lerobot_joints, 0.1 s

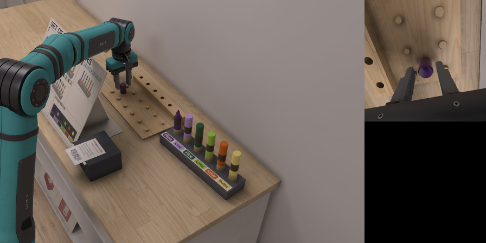R joints -34 17 90 0 73 -56, 687 426 49, 0 0 -100, -100 -1 0, 38. Base. Camera 61 -710 971, 48 59 -65, 80 -60 5
{"j1.pos": -34.2, "j2.pos": 17.0, "j3.pos": 90.2, "j4.pos": 0.0, "j5.pos": 72.5, "j6.pos": -56.2, "grip.pos": 34, "forward.pos": 0.0, "left.pos": 0.0, "turn_left.pos": 0.0}

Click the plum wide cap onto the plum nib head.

{"j1.pos": -34.2, "j2.pos": 17.0, "j3.pos": 90.2, "j4.pos": 0.0, "j5.pos": 72.6, "j6.pos": -56.2, "grip.pos": 0, "forward.pos": -0.2, "left.pos": 0.0, "turn_left.pos": 0.0}
